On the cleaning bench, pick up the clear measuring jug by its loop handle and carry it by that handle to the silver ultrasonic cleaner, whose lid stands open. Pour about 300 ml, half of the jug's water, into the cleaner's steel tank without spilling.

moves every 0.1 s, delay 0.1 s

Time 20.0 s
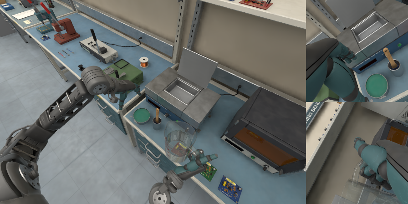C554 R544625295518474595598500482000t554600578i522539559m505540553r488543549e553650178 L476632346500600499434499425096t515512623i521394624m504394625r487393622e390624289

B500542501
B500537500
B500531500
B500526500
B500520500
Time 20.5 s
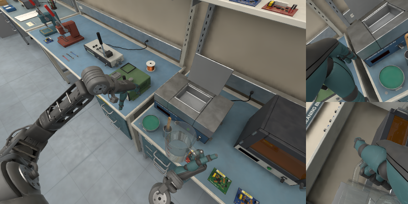C554 R544625295518474595598500482000t554600578i522539559m505540553r488543549e554650177 L476632347500600499434499425096t515512623i521394624m504394625r487393622e391624288

B500515500
B500509500
hold
hold
hold
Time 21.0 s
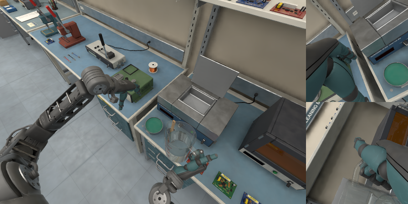C554 R544625295518474595598500482000t554600578i522539559m505540553r488543549e553650178 L476632346500600499434499425096t515512623i521394624m504394625r487393622e390624289

hold
hold
R501499501
R502498502
R505498505
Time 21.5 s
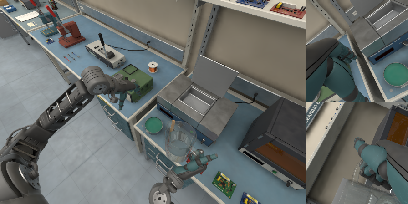C554 R544625295518474595598500482000t554600578i522539559m505540553r488543549e553650178 L476632346500600499434499425096t515512623i521394624m504394625r487393622e390624289

R509496509501500501500
R516496515501499500500
R521495520501499499500
R527494526501499499500
R532493530501499499500e515490519
